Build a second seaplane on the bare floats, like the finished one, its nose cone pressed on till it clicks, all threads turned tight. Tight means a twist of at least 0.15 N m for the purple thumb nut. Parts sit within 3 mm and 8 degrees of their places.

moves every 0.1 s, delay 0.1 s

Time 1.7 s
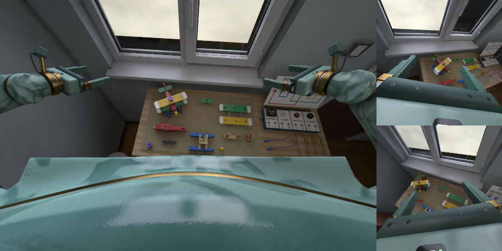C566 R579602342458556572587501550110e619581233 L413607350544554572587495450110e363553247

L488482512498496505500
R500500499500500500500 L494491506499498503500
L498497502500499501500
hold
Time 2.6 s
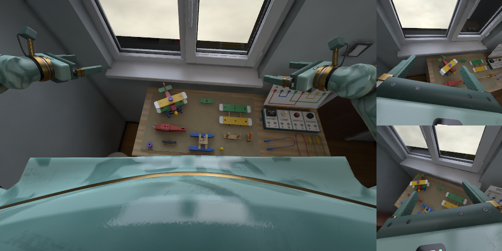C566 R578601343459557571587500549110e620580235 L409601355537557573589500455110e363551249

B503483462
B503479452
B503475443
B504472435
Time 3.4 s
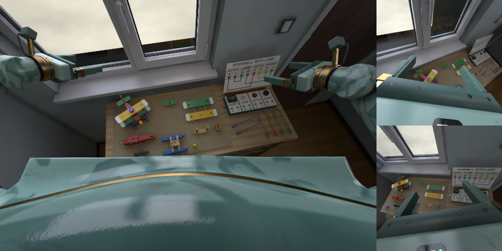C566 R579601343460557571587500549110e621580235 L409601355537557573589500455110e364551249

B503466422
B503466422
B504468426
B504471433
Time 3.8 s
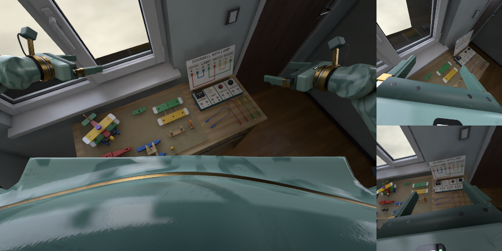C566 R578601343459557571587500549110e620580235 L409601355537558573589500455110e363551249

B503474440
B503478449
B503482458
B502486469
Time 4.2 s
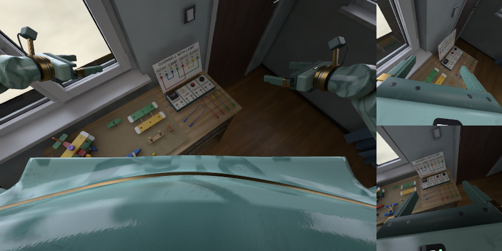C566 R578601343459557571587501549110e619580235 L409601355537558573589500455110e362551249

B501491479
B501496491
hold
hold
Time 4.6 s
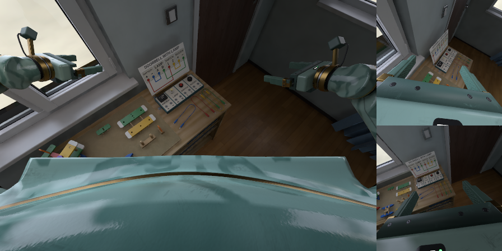C566 R578601343459557571587501549110e619580235 L409601355536558573589500455110e362551249

hold
hold
hold
hold
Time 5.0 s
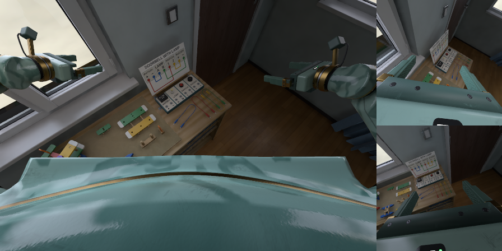C566 R578601343459557571587500549110e620580235 L409601355537557573589500455110e363551249

hold
hold
hold
R500503500e501501500 L500503500e500504500
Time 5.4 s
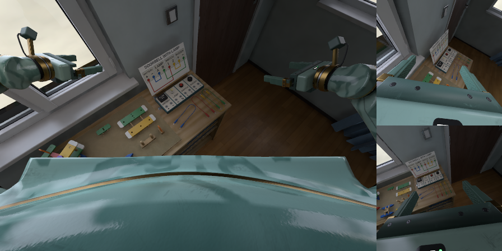C566 R578601343459557571587500549110e620580235 L409601355537557573589500455110e363551249

R501507500e503504500 L501507500e500509499
R501511500e503508500 L501511500e500514499
R500514499e503512500 L500514500e500517499
R500517500e503515500 L499517499e500519499
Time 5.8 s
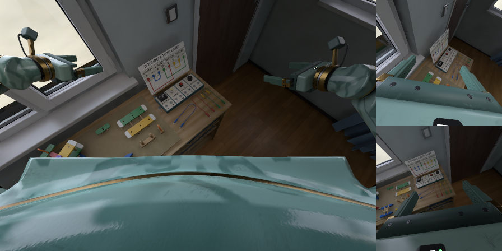C566 R578601343459557571587500549110e621579235 L409601355537557573589500455110e363552249

R500521500e502518500 L500521499e500523499
R500524500e501519500 L500523500e501525500
R500527499e501520499 L500527500e501526500
R500524499e501520499 L500525500e501524500
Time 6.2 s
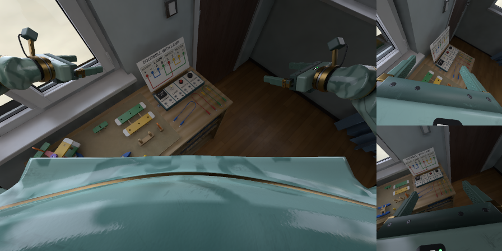C566 R578602343459557571587500549110e621578235 L409602355537557573589500455110e364553249

R500521500e501520500 L500522500e500523500
R500519500e501519501 L500519500e500521500
R500521500e501519500 L500520499e500521499
R500520500e501518500 L500519499e500521499
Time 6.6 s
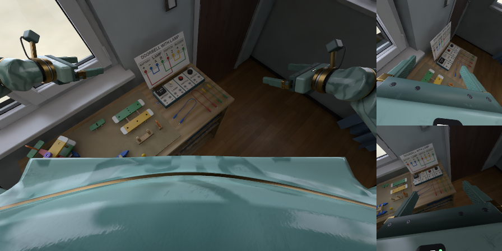C566 R578603343459557571587500549110e622578235 L409603355537557573589500455110e364554249

R500518500e501518500 L500519500e500520500
R500518500e502518500 L500518500e500520500
R500520500e501519500 L500520500e500521500
R500520499e501519500 L500521500e500521500
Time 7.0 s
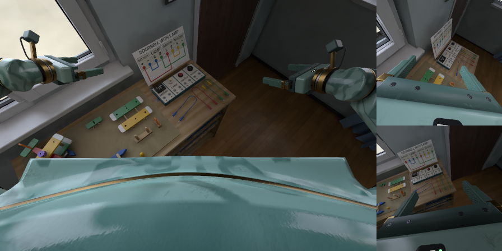C566 R578603343459557571587500549110e622577235 L409603354537557573589500455110e364554248

R500520499e501519500 L500520500e500521500
R500519500e501519501 L500519499e500520500
R500520500e501519501 L500519499e500520500
R500521500e501519500 L500521500e500521501
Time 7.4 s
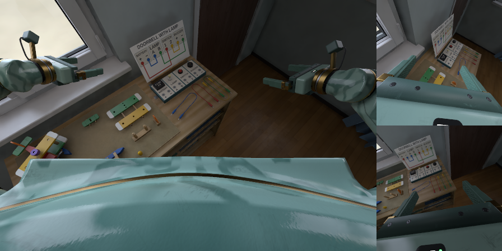C566 R578603342459557571587500549110e623577235 L409603354537557573589500455110e364555247

R500521499e501520500 L500521500e500521501
R500522500e501521500 L500522500e500522501
R500521500e501520501 L500521500e500521500
R500519500e501519501 L500520500e500520500
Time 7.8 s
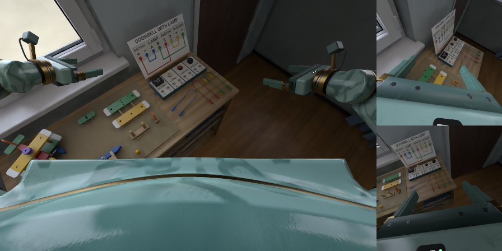C566 R578603341459557571587500549110e623576234 L409603353537557573589500455110e364555247

R500519500e501519500 L500520500e500520500
R500520499e501519500 L500520499e499520500
R500521499e501519500 L500520500e499520500
R501521500e501519501 L500520500e499520501
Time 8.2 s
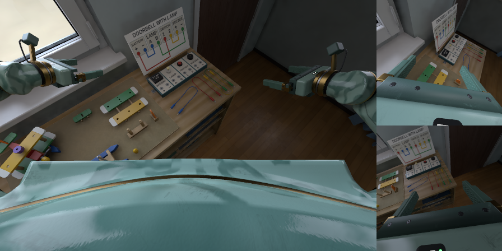C566 R578603340459557571587500549110e623575233 L409603352537557573589500455110e364554246

R500522500e501520501 L500521500e500521501
R500521500e501520501 L500521500e499520501
R500520500e501520501 L500520500e499520501
R500521499e501520501 L500521499e499520501
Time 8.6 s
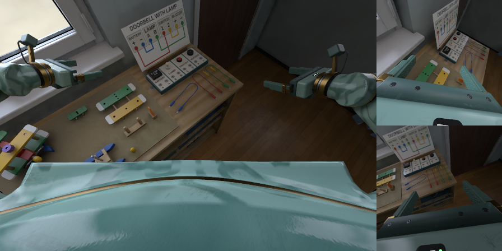C566 R578603339459557571587500549110e624575232 L409603351537557573589500455110e363554245

R500521499e501520500 L500522499e499521501
R500522500e501521501 L500522500e499521501
R500521500e501520501 L500520500e499520501
R500518500e502519501 L501518500e499518501
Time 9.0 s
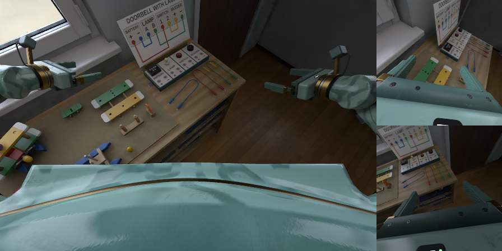C566 R578603337459557571587500549110e624574230 L409603349537557573589500455110e363553243

R500513500e502516501 L501514499e498515501
R500509500e502511501 L500509500e499510500
R500505499e501506500 L500505500e500506500
R500502499 Le500503499
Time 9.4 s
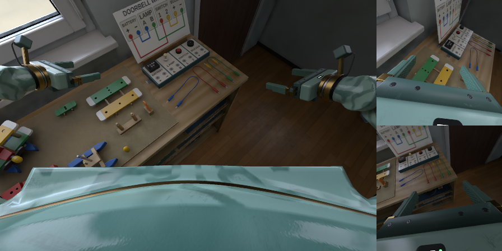C566 R578601335459557571587500549110e625572228 L409601347537557573589500455110e362551241

L500501499
hold
hold
hold
L498509501500502500500
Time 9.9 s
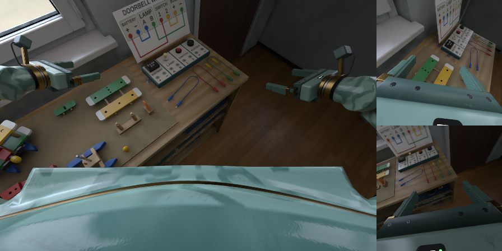C566 R578601335459557571587500549110e625573228 L409601347537557573589500455110e362552241

L495519503499504501484
L490529506498507501500
L486537509498512502476
L483541511497516503500
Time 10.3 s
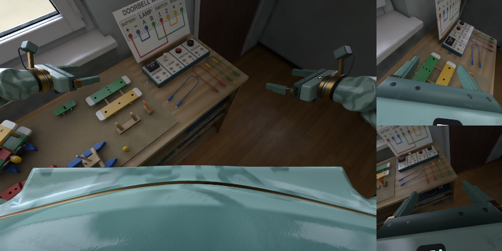C566 R578601335459557571587500549110e625573228 L407608348540559570587500450094e363555243

L482541512497520503500
L484541511498519503500
L487540509499513502500
L490536506499508502500
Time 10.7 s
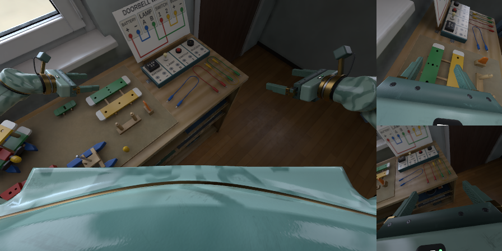C566 R578601335459557571587500549110e625573228 L400626353555563555571500429077e372570253

L493527504499504502500
L495517502499502502500
L497507500
hold
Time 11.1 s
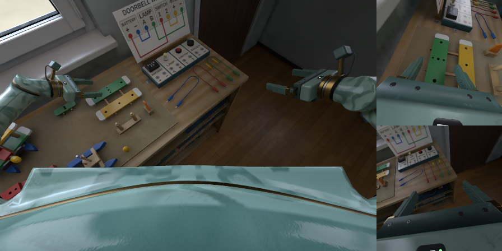C566 R578601335459557571587500549110e625573228 L397638355558565549564500424077e379575262

L499500500
L499500500
hold
hold
hold
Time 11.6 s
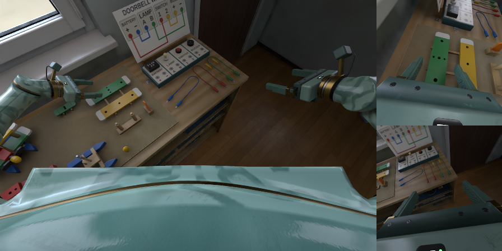C566 R578601335459557571587500549110e625573228 L397638355558565549565500424077e379575262

hold
Le496493502
Le493487504
Le492485506
Le494486506
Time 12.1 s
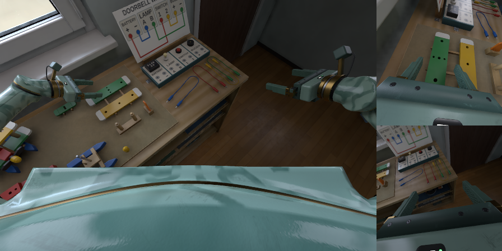C566 R578601335459557571587500549110e625573228 L397638355558565549565500424077e378572263

Le495486506
L500499500e496487507
Le496488507
Le497488507
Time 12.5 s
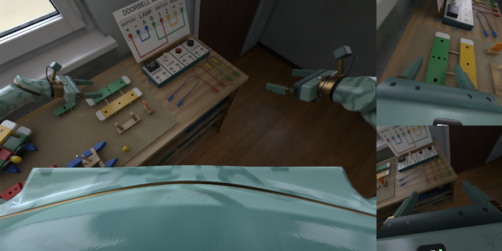C566 R578601335459557571587500549110e625573228 L397638355558565549565500424077e376567266

Le498488507
Le499490507
hold
hold
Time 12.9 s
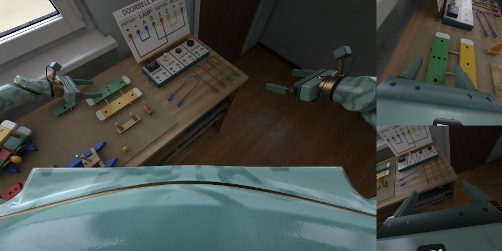C566 R578601335459557571587500549110e625573228 L397638355558565549564500424077e375562269

L500500500
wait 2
L503506501
L505513503501500499500
L507518504
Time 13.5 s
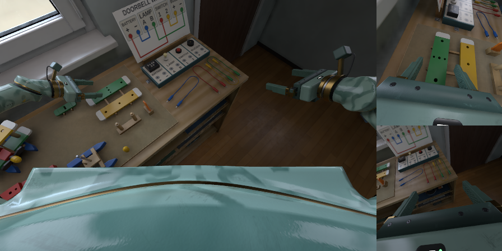C566 R578601335459557571587500549110e625573228 L397639355558565549564500423077e375562269

L507520504
L505516504
L504512503
hold
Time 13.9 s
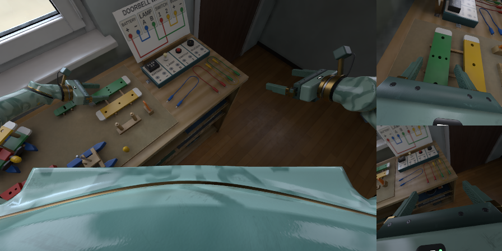C566 R578601335459557571587500549110e625573228 L400647357559564549564500423077e381568273

L501502500
L499500500
L500500500500500500460
L500499500500500500460
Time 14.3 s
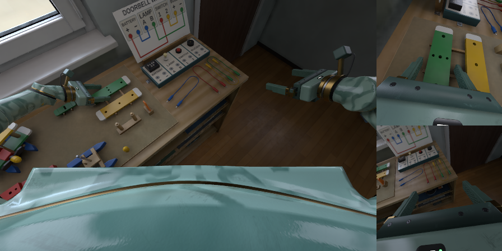C566 R578601335459557571587500549110e625573228 L401649357559564550564500424077e383570274

L500499500500500500460
L499499500500500500490
L500499500500500500490
L500500499500500500490
L500500499
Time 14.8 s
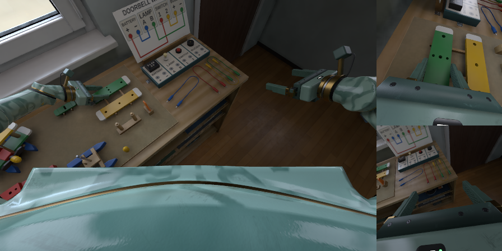C566 R578601335459557571587500549110e625573228 L401649358559564549564500423055e383570274

hold
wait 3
L503492499500499500500
L506484497
L513476494501497500500
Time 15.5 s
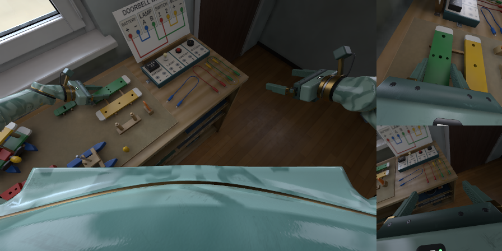C566 R578601335459557571587500549110e625573228 L401647357558564550565500424055e382569273

L522470491502496499500
L531465488502493498500
L537463486502491498500e479469483
L541466484503490497500e485469491
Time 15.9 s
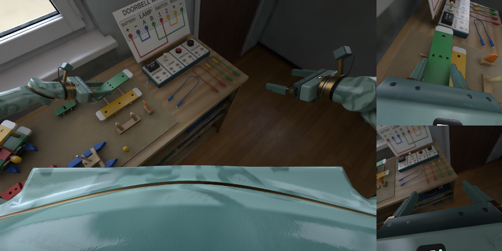C566 R578601335459557571587500549110e625573228 L411634353554563556572502430055e372559265

L544472484504489496500
L546474484505487496500e498473510
L547474482505486497500e502482513
L546476480504486498500e505493514
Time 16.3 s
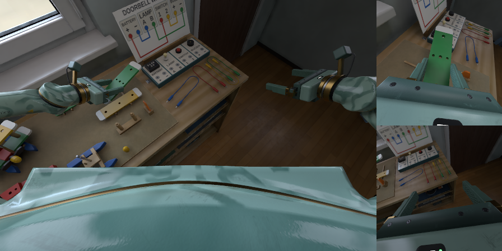C566 R578601335459557571587500549110e625573228 L429621346545556570583502445055e368546264

L547476479504485498500
L547478481504486497500
L547482481504487497500
L544489482504489498500
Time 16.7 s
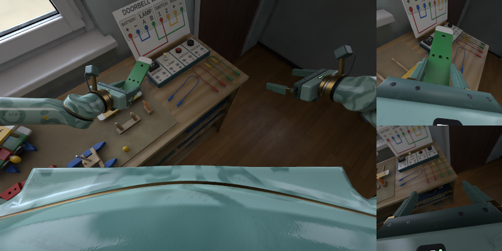C566 R578600335459557571587500549110e625572228 L447612339533551579592501461055e371546272

L538495484503491499500
L529500488502494499500
L520502492502497500500
L511501496501499500500
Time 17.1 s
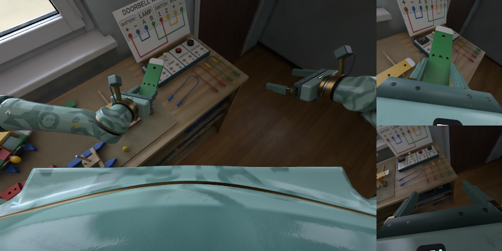C566 R578601335459557571587500549110e625572228 L464610331522547585597500475055e382559281

L504500498
hold
hold
L500500500 B500500501
B500500506
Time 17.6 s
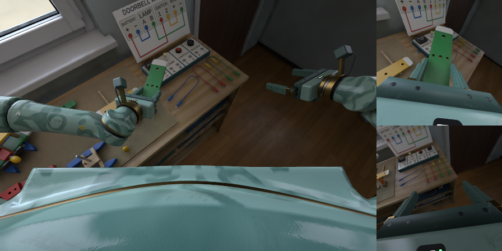C566 R578601335459557571587500549110e625572228 L466610330522547585597500475055e385561282

B500500516
B500500527
B500500537
B500500546
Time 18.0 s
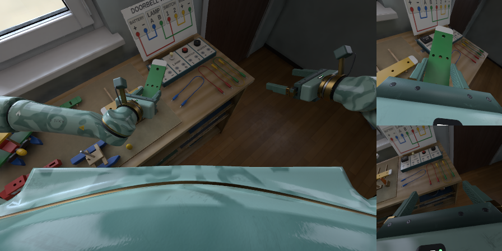C566 R578601335459557571587500549110e625572226 L466610330522547586597500475055e386562284

B500500554
B500500561
B500500567
B500500574
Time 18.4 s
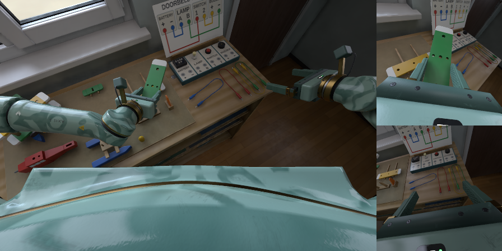C566 R578601335459557571587500549110e625572224 L466610330522547585597500475055e387561285

B500500577
B500500580
B500500581
B500500581
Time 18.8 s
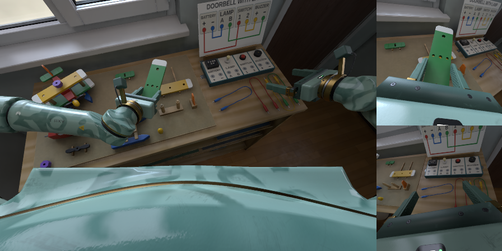C566 R578601335459557571587500549110e625572224 L466610330522547585597500475055e387561286

B500500580
B500500578
B500500575
B500500569
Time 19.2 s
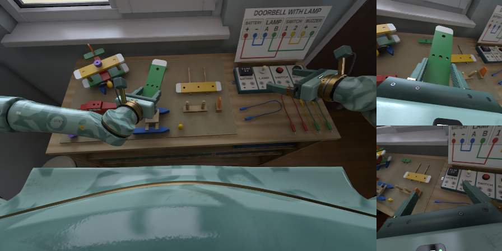C566 R578601335459557571587500549110e626572224 L466610330522547585597500475055e387561285

B500500563
B500500556
B500500547
B500500538
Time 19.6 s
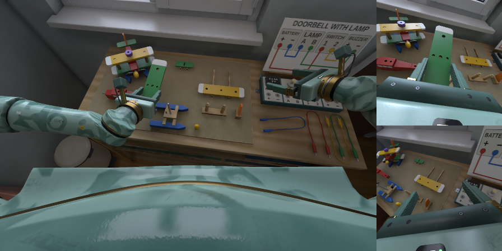C566 R578601335459557571587500549110e626572226 L466610330522547585597500475055e386561284

B500500528
B500500518
B500500508
hold
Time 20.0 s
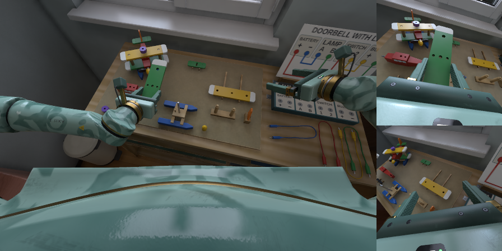C566 R578600335459557571587500549110e625572228 L466610330522547586597500475055e385561283

hold
L501500492496500501500
L503501484492500502500
L504506479489500504500
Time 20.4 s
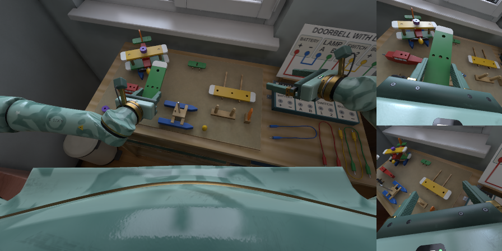C566 R578601335459557571587500549110e625572228 L466610328522551584597500475055e385561282

L504512479488500504500
L503515485491500503500
L502515492
L501510496499500500500
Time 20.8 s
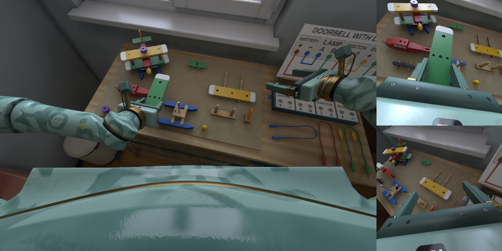C566 R578601335459557571587500549110e625572228 L468616321519563576597501475055e387563283

hold
hold
L500500500
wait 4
L509500500
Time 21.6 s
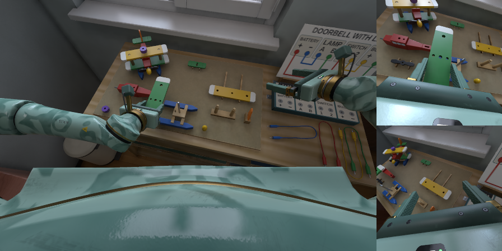C566 R578601335459557571587500549110e625572228 L468617321519563575597501475055e387564283

L520500501
L532500502
L538501502e536516518
L536501501
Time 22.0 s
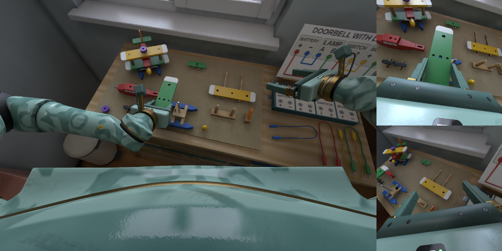C566 R578601335459557571587500549110e625572228 L478618321519563575597501475055e395569287

L529502500
L518504500
L508506500
L502505500
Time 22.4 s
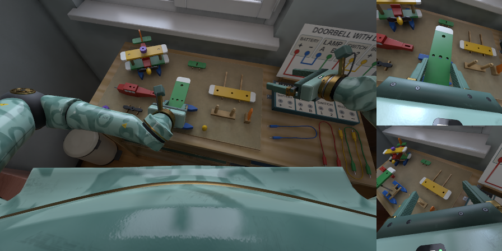C566 R578600335459557571587500549110e625572228 L489619321519563576597501475055e407574291

hold
hold
L500499499499500500500
hold
